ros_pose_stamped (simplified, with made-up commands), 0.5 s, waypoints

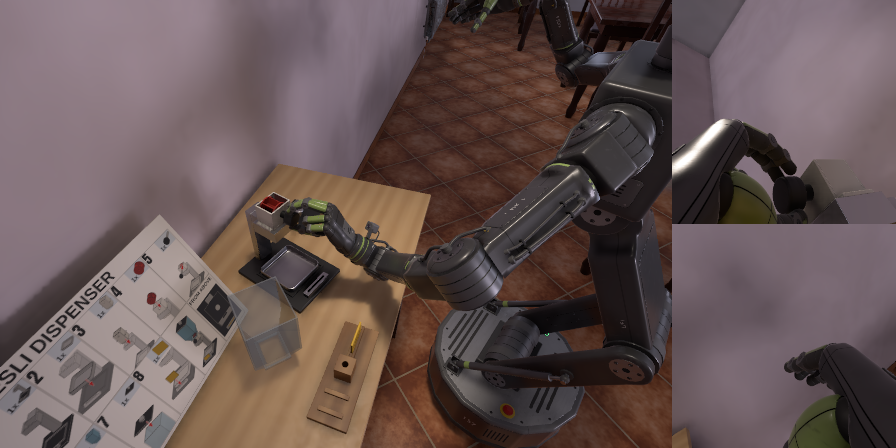R 529 -231 435, 43 65 -63, 86 -51 6, 96, tips 15 -12 123, 21 106 124, 4 106 125, -13 107 122, -28 104 102. L 497 513 210, 84 54 0, -3 4 -100, 32, tips 15 -21 124, 23 -68 126, 6 -68 126, -10 -43 56, -22 -42 51. Base. Camera 28 910 762, 48 -55 -69, -76 -65 -1
right_pose: {position: {x: 0.5286, y: -0.2307, z: 0.4345}, orientation: {x: -0.779, y: -0.457, z: -0.385, w: 0.189}}
right_gripper: {position: 0.0960}
right_thumb: {thumb_x: 0.0149, thumb_y: -0.0120, thumb_z: 0.1231}
right_index: {index_x: 0.0211, index_y: 0.1056, index_z: 0.1242}
right_middle: {middle_x: 0.0039, middle_y: 0.1063, middle_z: 0.1253}
right_ring: {ring_x: -0.0125, ring_y: 0.1067, ring_z: 0.1216}
right_little: {little_x: -0.0282, little_y: 0.1044, little_z: 0.1022}
left_pose: {position: {x: 0.4969, y: 0.5129, z: 0.2095}, orientation: {x: -0.614, y: 0.353, z: -0.324, w: 0.627}}
left_gripper: {position: 0.0322}
left_thumb: {thumb_x: 0.0147, thumb_y: -0.0210, thumb_z: 0.1242}
left_index: {index_x: 0.0233, index_y: -0.0683, index_z: 0.1259}
left_middle: {middle_x: 0.0061, middle_y: -0.0679, middle_z: 0.1256}
left_ring: {ring_x: -0.0101, ring_y: -0.0431, ring_z: 0.0557}
left_little: {little_x: -0.0221, little_y: -0.0415, little_z: 0.0505}
base: {forward: 0.0000, left: 0.0000, turn_left: 0.000}

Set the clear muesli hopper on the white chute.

right_pose: {position: {x: 0.5281, y: -0.2307, z: 0.4350}, orientation: {x: -0.779, y: -0.457, z: -0.386, w: 0.189}}
left_pose: {position: {x: 0.4644, y: 0.5047, z: 0.2095}, orientation: {x: -0.643, y: 0.351, z: -0.299, w: 0.611}}
left_gripper: {position: 0.0496}
left_thumb: {thumb_x: 0.0153, thumb_y: -0.0145, thumb_z: 0.1242}
left_index: {index_x: 0.0233, index_y: -0.0793, index_z: 0.1259}
left_middle: {middle_x: 0.0060, middle_y: -0.0797, middle_z: 0.1257}
left_ring: {ring_x: -0.0099, ring_y: -0.0394, ring_z: 0.0642}
left_little: {little_x: -0.0210, little_y: -0.0393, little_z: 0.0582}
base: {forward: -0.0001, left: -0.0001, turn_left: 0.001}
